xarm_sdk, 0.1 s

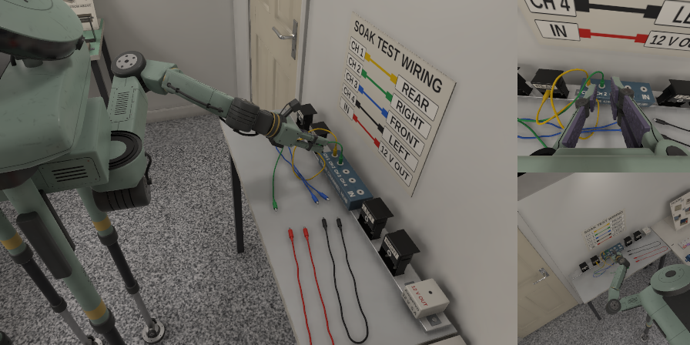R 739 87 153, 86 1 -51, 5 -100 6, 22. Base. Camera 374 -657 756, 19 73 -66, 97 -26 -1
arm.set_servo_cartesian([739.4, 86.9, 153.3, 173.1, -58.9, 9.0])
arm.set_gripper_position(155)
base.move(0.0, 0.0, 0.0)

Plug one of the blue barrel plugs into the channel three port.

arm.set_servo_cartesian([736.1, 68.2, 161.2, 161.7, -43.6, 26.9])
